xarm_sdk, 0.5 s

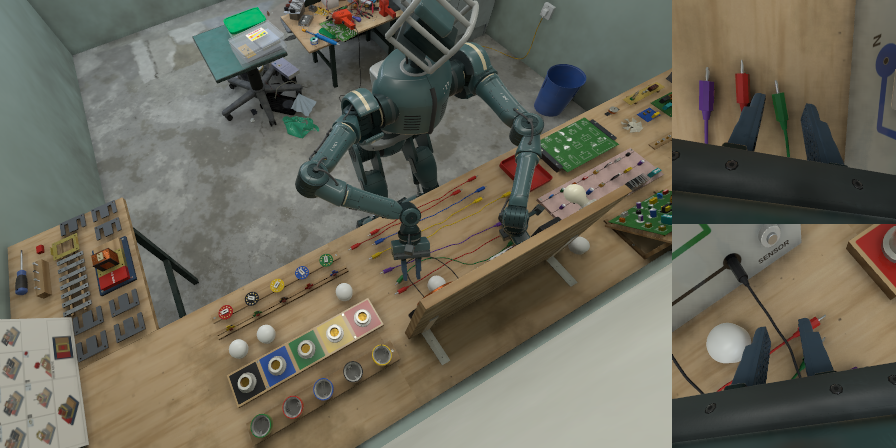R 540 -315 83, 59 -24 -77, -38 -92 -1, 30. L 589 76 34, 8 36 -93, 98 -21 0, 38. Base. Camera 806 -635 1145, -45 16 -88, 46 88 -8
right.set_servo_cartesian([539.8, -314.6, 82.8, -179.6, -39.9, -22.6])
right.set_gripper_position(231)
left.set_servo_cartesian([589.0, 75.6, 33.7, -180.0, -21.7, 77.7])
left.set_gripper_position(293)
base.move(0.0, 0.0, 0.0)

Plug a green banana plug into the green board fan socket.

right.set_servo_cartesian([539.8, -314.3, 82.9, -179.6, -39.9, -22.6])
left.set_servo_cartesian([589.8, 76.2, 14.1, -180.0, -21.7, 77.7])
base.move(0.0, -0.2, 0.0)
